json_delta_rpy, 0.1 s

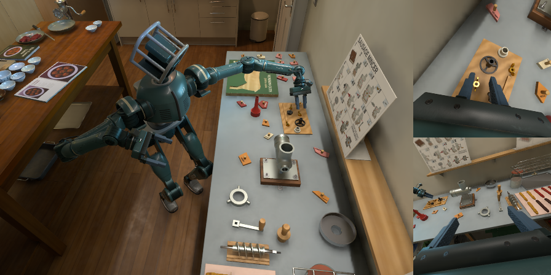R 432 -239 339, 66 64 -40, 70 -72 0, 110. L 463 653 82, 51 -28 -81, -48 -88 1, 33. Base. Camera 1068 -505 1118, -55 41 -73, 63 77 -5

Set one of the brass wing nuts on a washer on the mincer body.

{"left": {"position": {"x": -1.2, "y": 2.7, "z": -2.5}}}
